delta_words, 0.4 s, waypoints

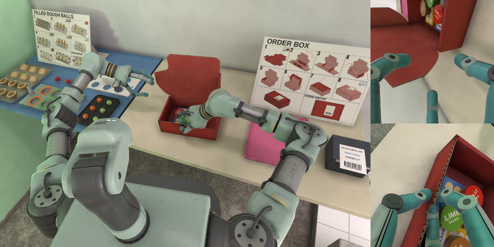R -72 733 616, -62 75 23, 30 -5 95, 0, tips 0 -9 146, 6 4 146, -5 4 146. L -214 650 790, 86 50 -7, -47 75 -46, 70, tips 0 43 146, 37 -21 147, -37 -21 147. Base. Camera 1593, -6 76 65, 100 8 0

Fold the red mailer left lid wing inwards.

R right 1 down 13 near 1 tipaway 0 open 35t500526482i469481471m531480471 L right 12 near 5 open 1t500500500i499500500m500500500 B500500500
